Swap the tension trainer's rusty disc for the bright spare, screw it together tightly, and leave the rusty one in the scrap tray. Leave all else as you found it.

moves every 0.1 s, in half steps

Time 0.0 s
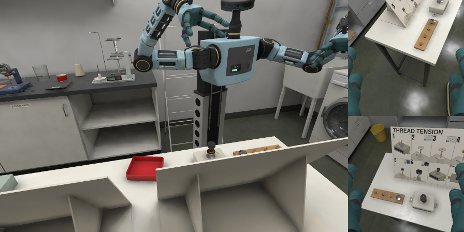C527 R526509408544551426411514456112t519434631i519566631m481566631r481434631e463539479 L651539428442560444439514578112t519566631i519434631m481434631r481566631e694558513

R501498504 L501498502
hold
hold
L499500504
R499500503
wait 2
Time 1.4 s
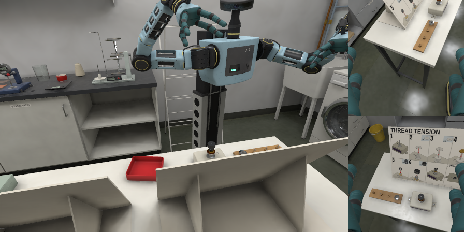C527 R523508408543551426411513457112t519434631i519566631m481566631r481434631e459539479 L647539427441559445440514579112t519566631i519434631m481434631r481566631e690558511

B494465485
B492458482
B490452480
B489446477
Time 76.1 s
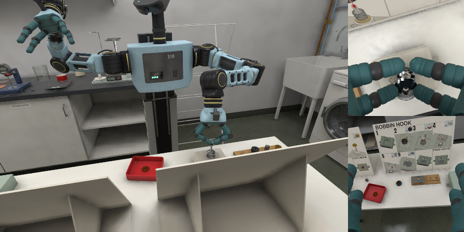C527 R401509406522551417403514482112t519434631i519566631m481566631r481434631e360539491 L529595377497593463400500509004t519511606i519491605m481484609r481516609e584553452

L501510504
L501510502
L501512502
L501512502
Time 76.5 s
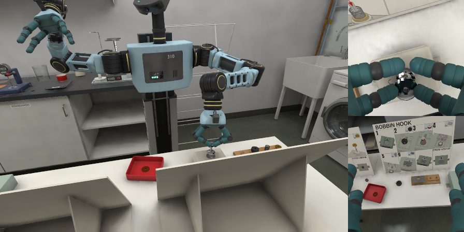C527 R401509406522551417403514482112t519434631i519566631m481566631r481434631e360539491 L529597377497593464400500509004t519511606i519491605m481484609r481516609e584554452

L503512501
L503510501
L503510503
L501512504
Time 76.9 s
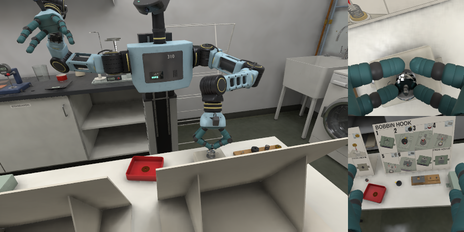C527 R401509406522551417403514482112t519434631i519566631m481566631r481434631e360539491 L529599377497593463400500509004t519511606i519491605m481484609r481516609e584555452

L501512504
L501512502
L501512502
L501512502
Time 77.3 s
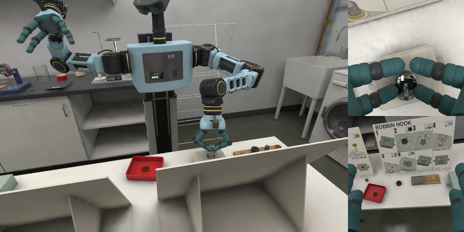C527 R401509406522551417403514482112t519434631i519566631m481566631r481434631e360539491 L529601377497593464400500509004t519511606i519491605m481484609r481516609e584556452

L501512502
L501510502
L503508503t500501501i500499501m500506497r500494497
L503504503t500505501i500494502m500501498r500499498
